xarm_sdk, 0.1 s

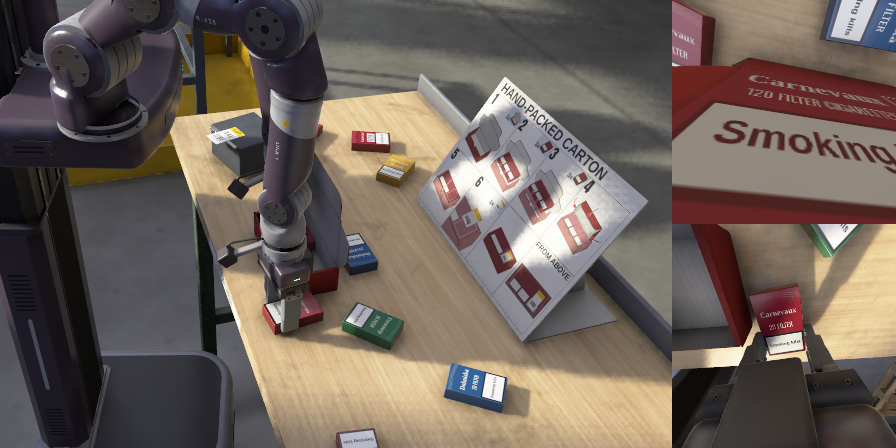R 332 -308 24, 1 0 -100, 38 -93 1, 54. L 335 -117 28, 0 1 -100, 27 -96 -1, 58. Base. Camera 296 -1155 858, 10 79 -61, 99 -8 7
right.set_servo_cartesian([331.6, -308.1, 23.6, 179.7, -0.2, 22.2])
right.set_gripper_position(489)
left.set_servo_cartesian([334.8, -117.3, 27.7, -179.5, 0.1, 15.4])
left.set_gripper_position(526)
base.move(0.0, 0.0, 0.0)

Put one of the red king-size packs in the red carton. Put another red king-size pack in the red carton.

right.set_servo_cartesian([331.9, -308.4, 31.5, 179.7, -0.2, 22.2])
right.set_gripper_position(463)
left.set_servo_cartesian([334.5, -117.2, 27.8, -179.6, 0.0, 15.4])
base.move(0.2, 0.1, 0.0)
